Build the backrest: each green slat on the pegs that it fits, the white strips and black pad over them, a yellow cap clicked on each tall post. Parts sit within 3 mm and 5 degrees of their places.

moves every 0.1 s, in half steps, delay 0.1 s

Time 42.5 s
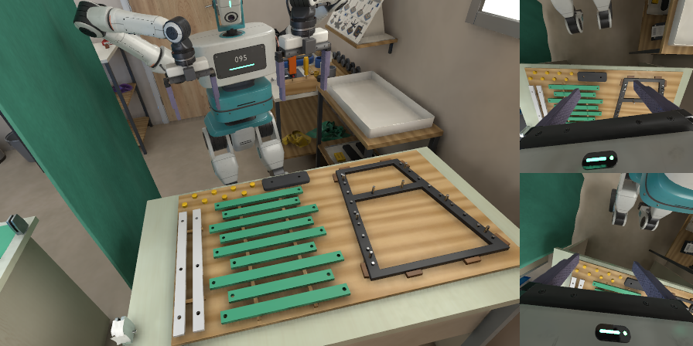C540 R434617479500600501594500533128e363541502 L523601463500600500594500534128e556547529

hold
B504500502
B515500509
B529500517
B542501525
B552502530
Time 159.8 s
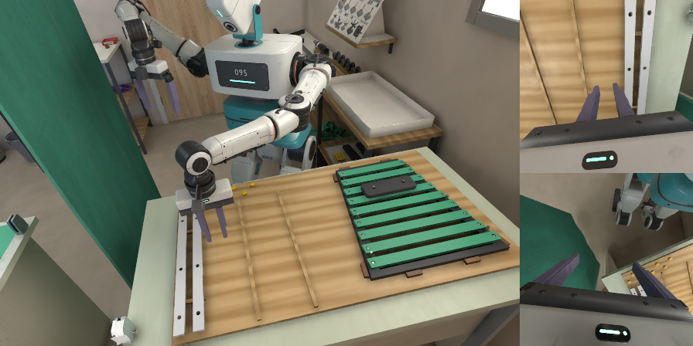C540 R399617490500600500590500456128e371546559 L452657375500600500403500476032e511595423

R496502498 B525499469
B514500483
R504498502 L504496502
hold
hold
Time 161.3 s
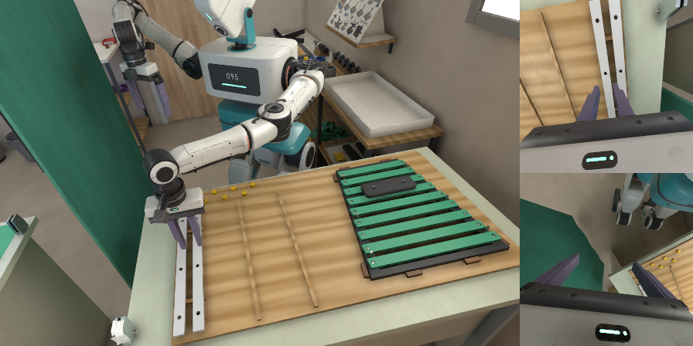C540 R392617489501600500586500450128e370546561 L437658371500600500402500483032e498595414

L498542512
L500548504
L500550500
L500546500
L500538500
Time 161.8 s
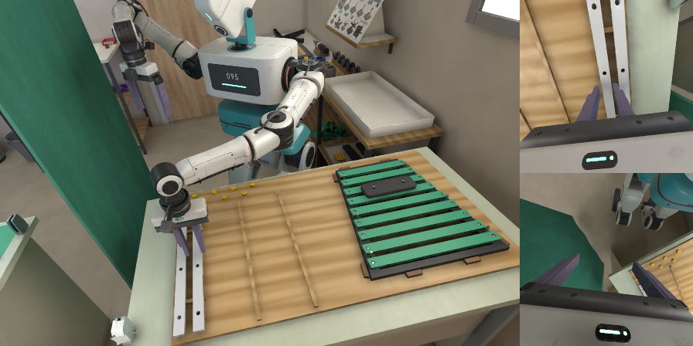C540 R392617489501600500586500450128e370546561 L436670373500600500402500483032e500601413

L500530500
L500516500
hold
L500500500
L500500500500500500468
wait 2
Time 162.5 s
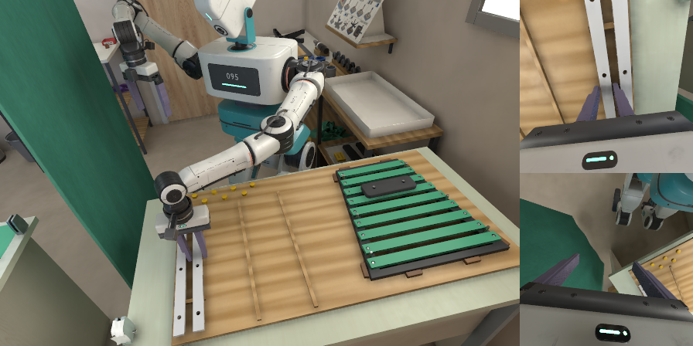C540 R392617489501600500586500450128e370546561 L436675373500600500401500483032e499604414

hold
hold
hold
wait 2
L500476500
L502450501
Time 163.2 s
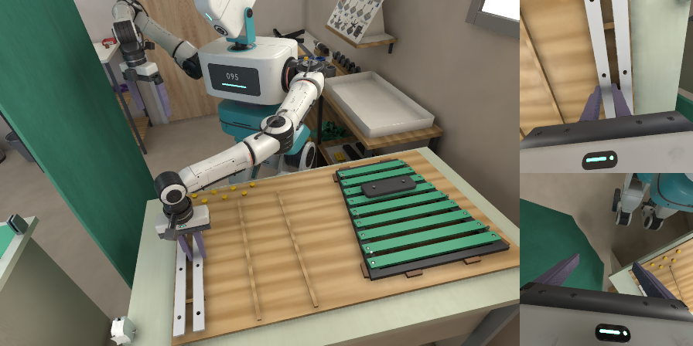C540 R392617489501600501586500450128e370546561 L436675373500600500401500483025e499604414

L516426504
L535420507
L566446513500498500500
L593480521
L606496523503496499500
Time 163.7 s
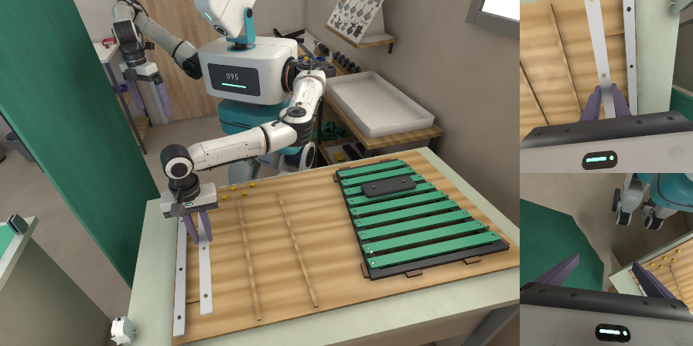C540 R392617489501600500586500450128e370546561 L447659376500600499402500482025e511597409

L606500526
L606502526503498499500
L607502524503498499500
L606502523503496499500
L605502525
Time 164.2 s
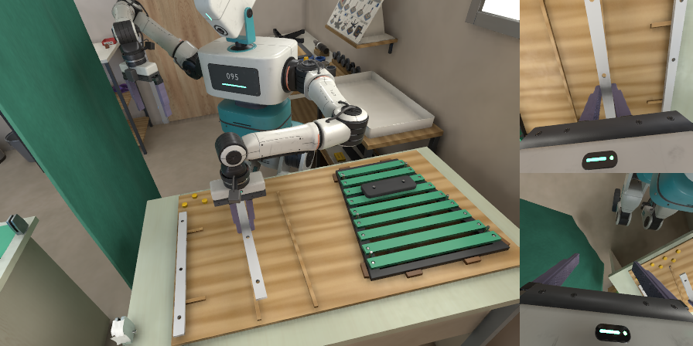C540 R392617489501600500586500450128e370546561 L476658382500600499402499479025e543598408

L605500525501498498500
L606500523501496498500
L606500523
L606500523503498499500
L606500523501498498500
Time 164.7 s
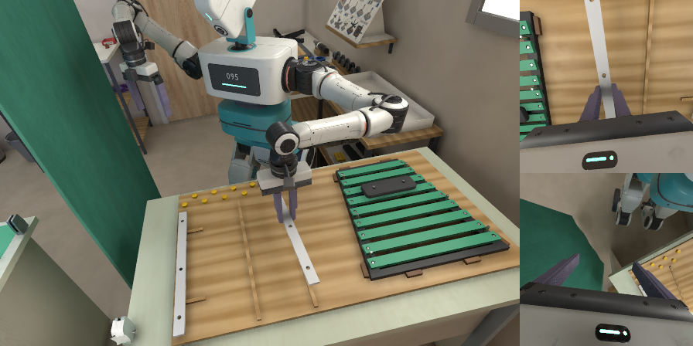C540 R392617489501600500586500450128e370546561 L505658389500600500403500477025e571598418

L606500523500496500500
L605500525
L605500525501498498500
L604500522501496498500
L604500522
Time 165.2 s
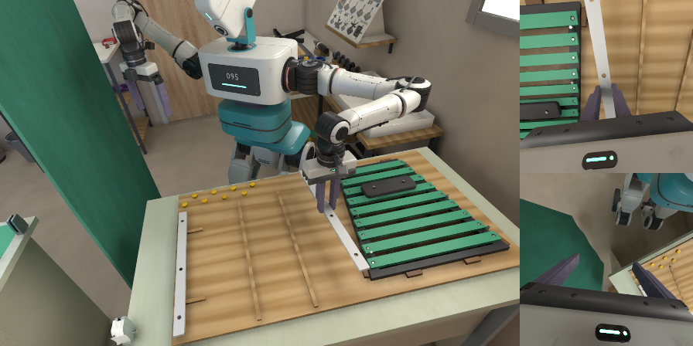C540 R392617489501600501586500450128e370546561 L534658396500600499403500474025e593597438

L606500523501498498500
L605500525501496498500e539496583
L604498522e532500583
L604498522500498500500e526500582
L606500523500496500500
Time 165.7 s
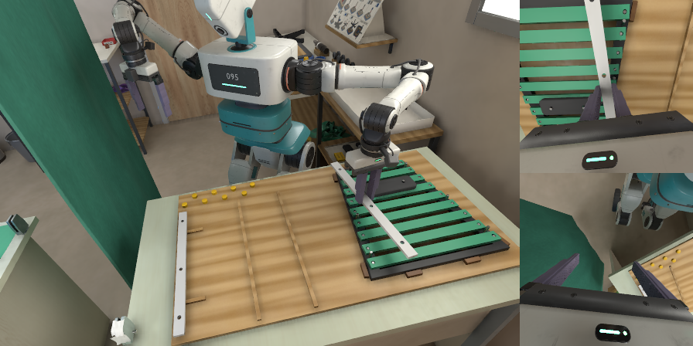C540 R392617489501600501586500450128e370546561 L562658402500600500404500471025e605595461

L606500523
L605500525501496498500
L604498522
L604498522e503502549
L605500525499498497500e500504541
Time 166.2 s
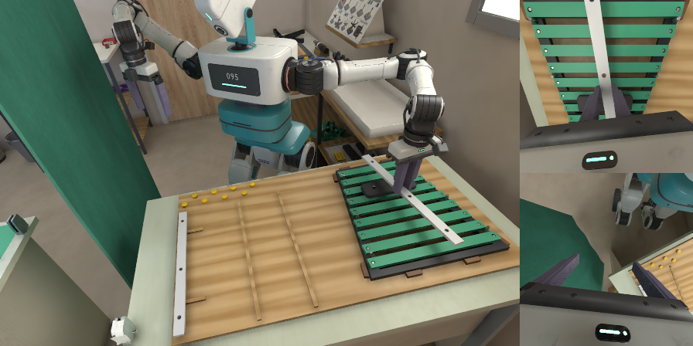C540 R392617489501600500586500450128e370546561 L591658409499600500405499469025e608593481

L601502523499496497500e500500534
L594504519501496498500e499498522
L569514515e500502513
L540526510
L519530503
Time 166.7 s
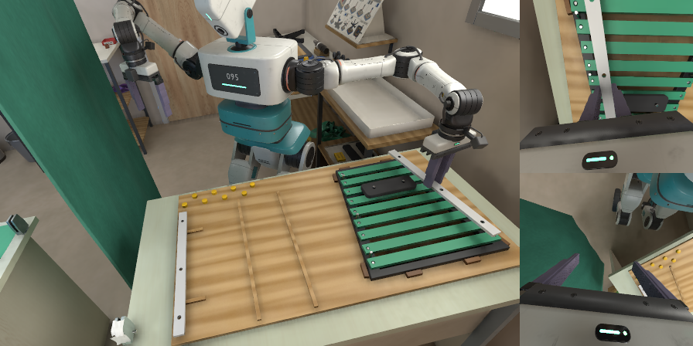C540 R392617489501600500586500450128e370546561 L614661414500600500406500467025e608594489

L506530501
L503520499
L500506500
hold
hold
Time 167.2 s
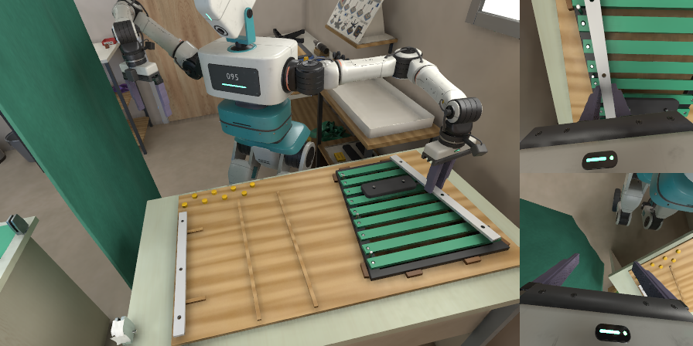C540 R392617489501600500586500450128e370546561 L616666415500600500406500467025e608595489

hold
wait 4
L513500505
L527500510
L530500512
L526498512
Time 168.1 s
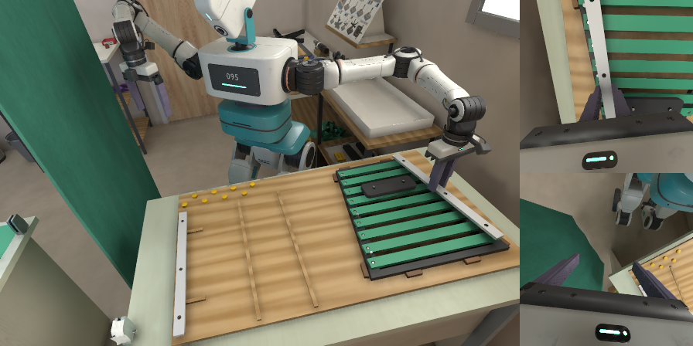C540 R392617489501600500586500450128e370546561 L620666416500600500406500467025e608595490

L517498507
hold
hold
hold
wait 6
L500502500
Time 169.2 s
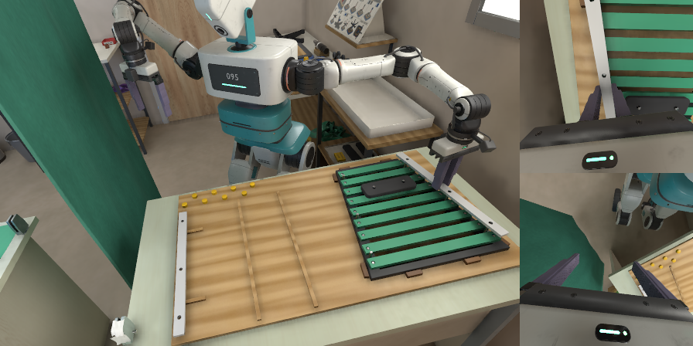C540 R392617489501600500586500450128e370546561 L623666417500600500406500467025e608594491

L500504500
L500508500
L500510500
L500510500
L500510500e500508504
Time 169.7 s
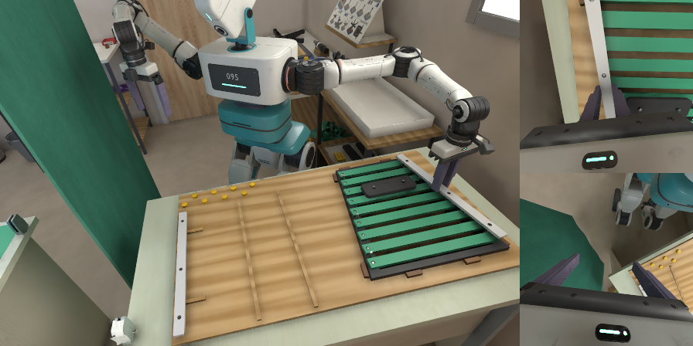C540 R392617489501600500586500450128e370546561 L623668417500600500406500467025e608594491

L500512500e500512504
L500512500e500506500
L500510500
L500508500
L500506500
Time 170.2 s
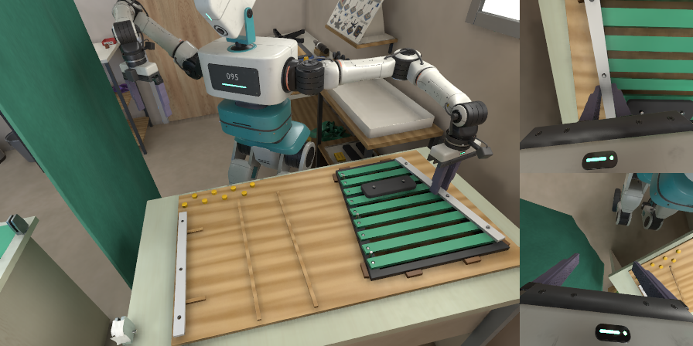C540 R392617489501600501586500450128e370546561 L623671417500600500406500467025e608596491

hold
hold
L500500500
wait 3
L500500500500500500510
L500500500500500500507
hold
hold
L500498500
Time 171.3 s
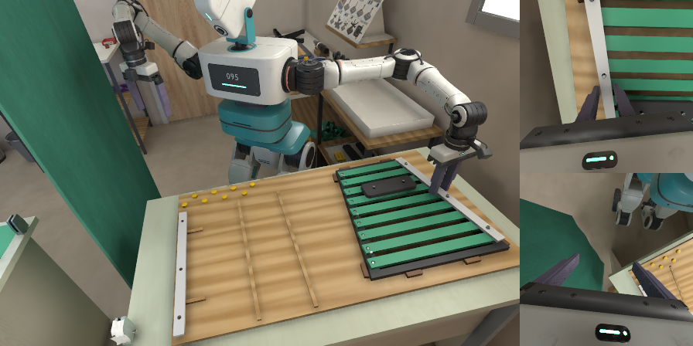C540 R392617489501600500586500450128e370546561 L623671417500600500406500467035e608596491

L500480500
L496456500
L472444496
L441444491
L415462485500502500500e500496491
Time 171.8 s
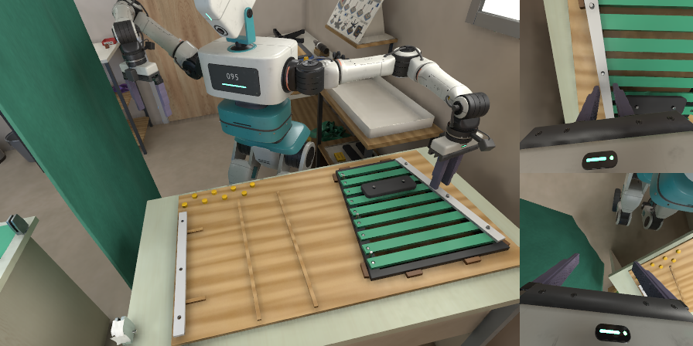C540 R392617489501600500586500450128e370546561 L620663417500600500406500467032e608594491

L400486482e501506485
L393500478499502502500e501504469
L392502477501504503500e501502460
L392500480e500502454
L392500480500502500500e498500449
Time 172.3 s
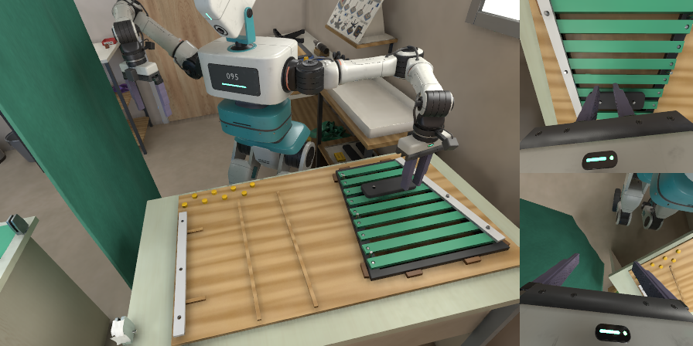C540 R392617489501600500586500450128e370546561 L594658412501600500405500469032e608594485

L392500480500502500500e494504435
L392500480501504503500
L393500478
L393500478499502502500
L391500479
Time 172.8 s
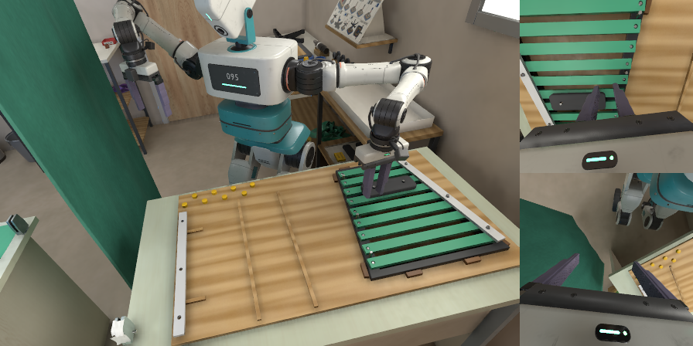C540 R392617489500600500586500450128e370546561 L564658406500600500404500471032e607594468

L392500480500502500500
L393500478500504500500
L393502478
L393500478499502502500
L392500480499504502500
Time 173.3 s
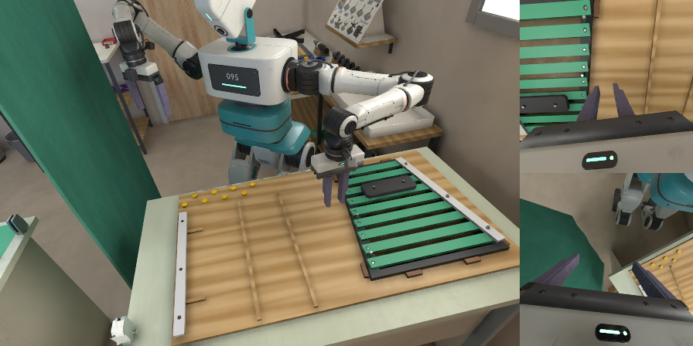C540 R392617489500600500586500450128e370546561 L534658400501600500404501473032e596597442

L392500480e426504419
L393500478499502502500e419502426
L393500478499502502500e415502434
L392500480499504502500e412502441
L392498480499504502500
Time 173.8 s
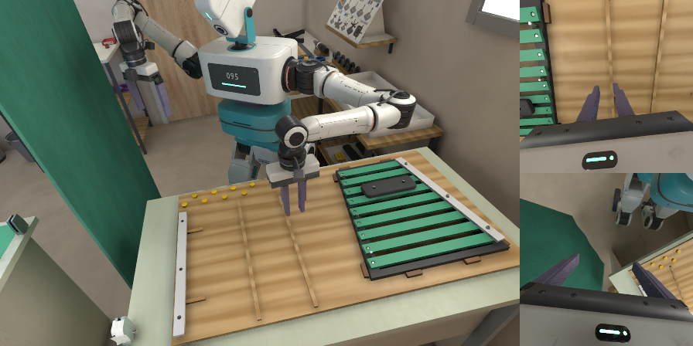C540 R392617489500600501586500450128e370546561 L505659394501600500403501476032e575598420

L392500480
L393500478499502502500
L393500478499504502500
L393500478
L392500477499502502500
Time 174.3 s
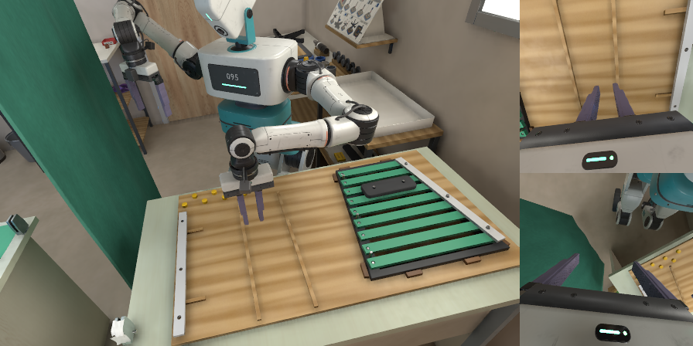C540 R392617489500600500586500450128e370546561 L475658389501600500402501478032e547599408

L392500477499504502500
L393500478
L393500478497502501500
L393500478497502501500
L404502480497504501500
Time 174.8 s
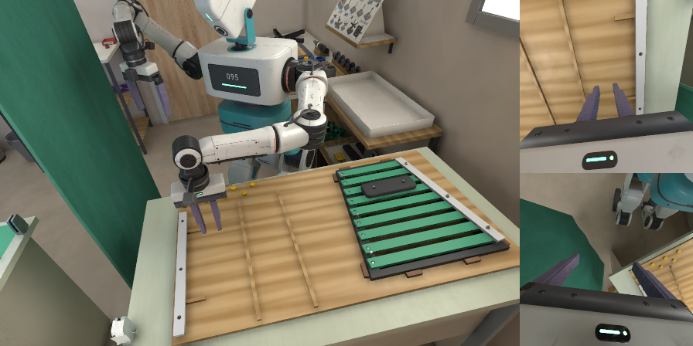C540 R392617489500600501586500450128e370546561 L446658383501600501402501481032e516598408

L415504481
L432510483
L454520489
L473530490499502502500
L489536494
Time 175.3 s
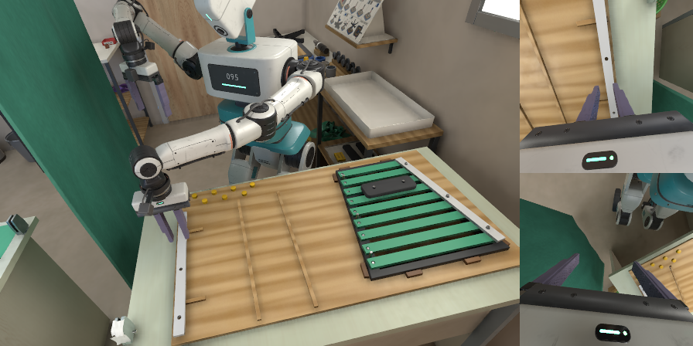C540 R392617489500600501586500450128e370546561 L425661379501600500402501482032e487597420

L496528495
L499514497
hold
hold
L501500498
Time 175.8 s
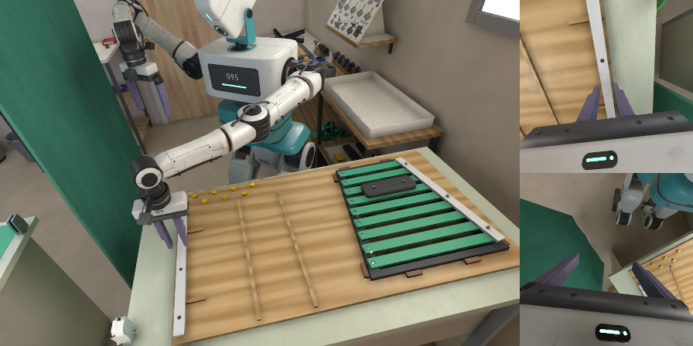C540 R392617489501600500586500450128e370546561 L423666379500600500401500483032e484599422

hold
hold
L500512500
L501524498
L501528498
L501528498
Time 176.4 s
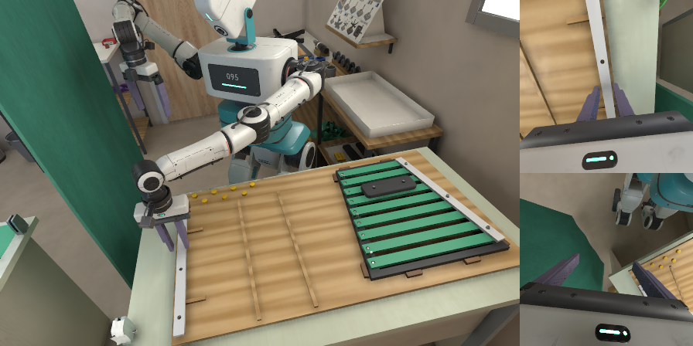C540 R392617489501600500586500450128e370546561 L424670378500600500401500483032e484600422

L500526500
L500520500
L501512498
hold
hold
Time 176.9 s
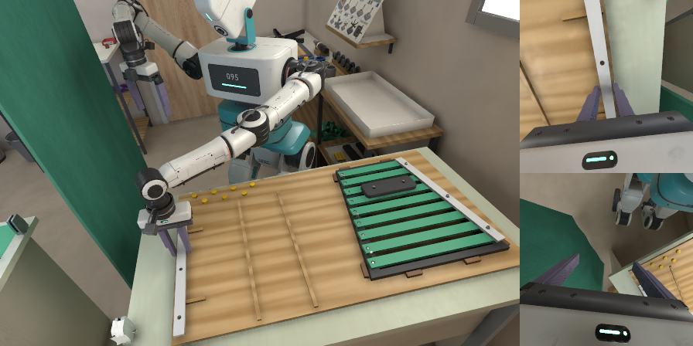C540 R392617489501600500586500450128e370546561 L424675378500600500401500483032e483603423

L500500500500500500468
hold
hold
hold
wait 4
L500476500
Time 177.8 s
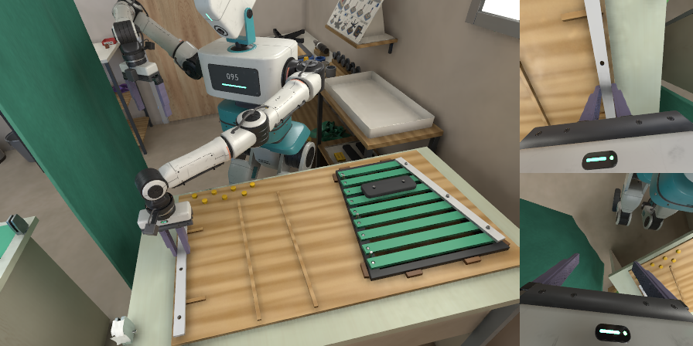C540 R392617489501600500586500450128e370546561 L424675378500600500401500483025e483603423

L502450501
L516426504
L532420508
L554446514500502500500
L574480520
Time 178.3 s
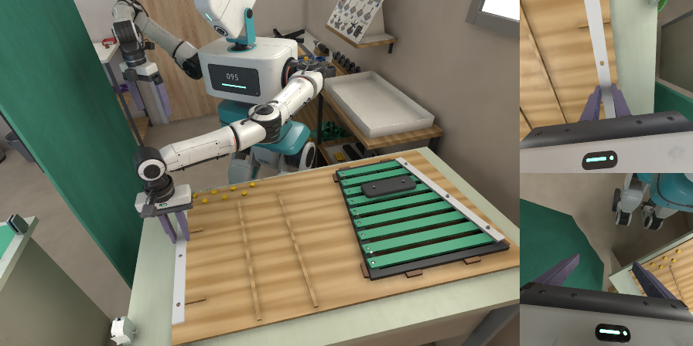C540 R392617489501600500586500450128e370546561 L428660379500600499401500483025e492597417

L590496524502502501500
L598498526503504499500
L603500529503504499500
L605502530503504499500
L606502528501504498500
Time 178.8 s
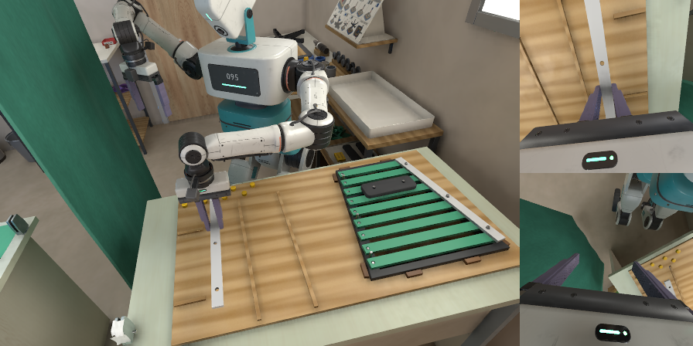C540 R392617489501600500586500450128e370546561 L454658386499600499401499486025e523598407

L604502527501504498500
L604500527503504499500
L604500527503504499500
L604502527501504498500
L604502527501504498500
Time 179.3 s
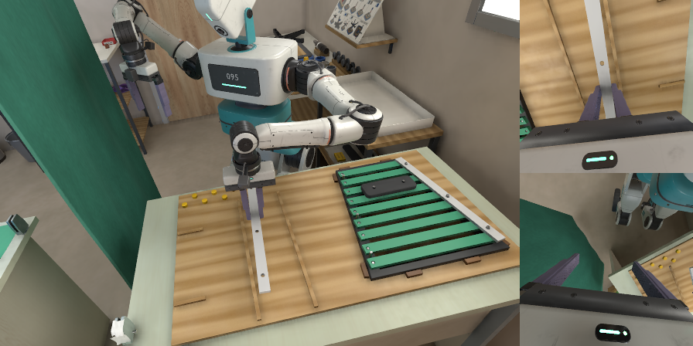C540 R392617489501600500586500450128e370546561 L482658393499600499400499490025e553599410

L605500525503504499500
L605500525503504499500
L604500527501504498500
L604500527501504498500
L602500526501504498500
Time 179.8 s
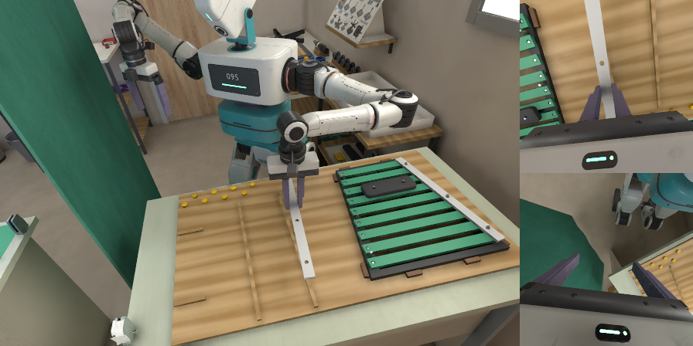C540 R392617489501600501586500450128e370546561 L511658401499600499400499494025e579599424

L602500526501504498500
L604500527
L604500527501502498500
L600500525501504498500
L596502525500504500500e541494595
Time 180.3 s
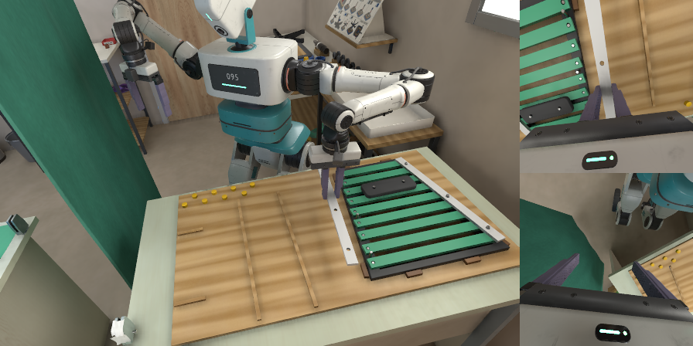C540 R392617489501600501586500450128e370546561 L539659408500600500400500497025e600596448

L580510521500502500500
L552522513
L528530506501502498500
L512532502
L504524500
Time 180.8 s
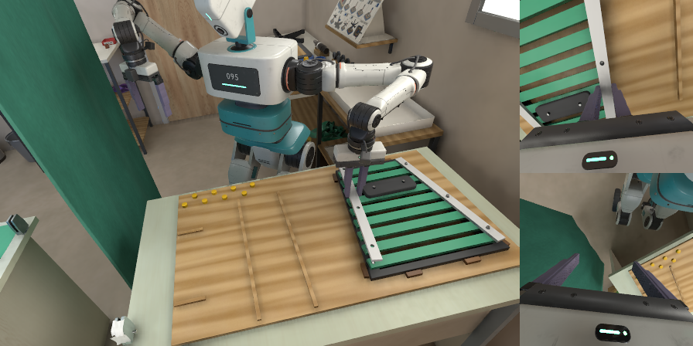C540 R392617489501600501586500450128e370546561 L554664412500600500400500500025e606594466

hold
hold
hold
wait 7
L498502499
L498504499
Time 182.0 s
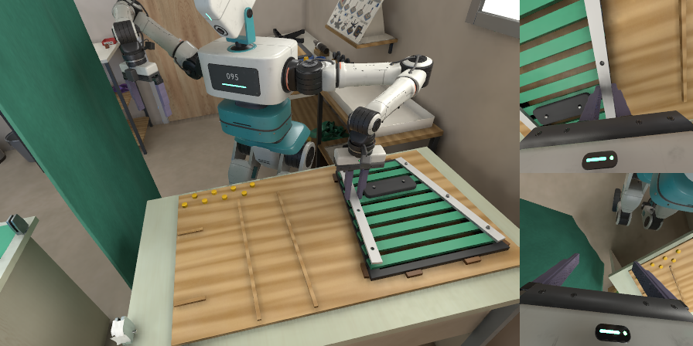C540 R392617489501600500586500450128e370546561 L555666412500600500400500500025e606594467

L500506500
L500510500
L500512500
L500510500
L500510500
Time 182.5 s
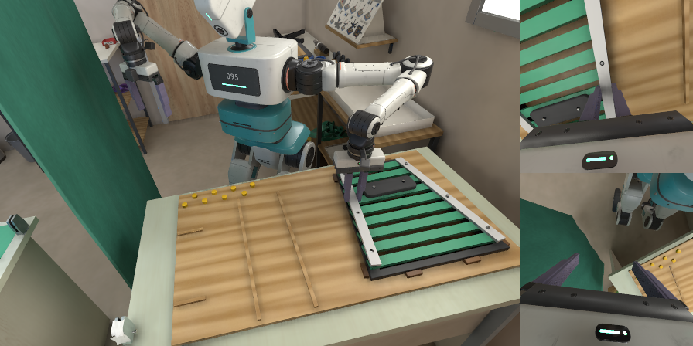C540 R392617489501600500586500450128e370546561 L555669412500600500400500500025e606593466

L500510500498500499500
L500512500
L499510502
L500506500
hold
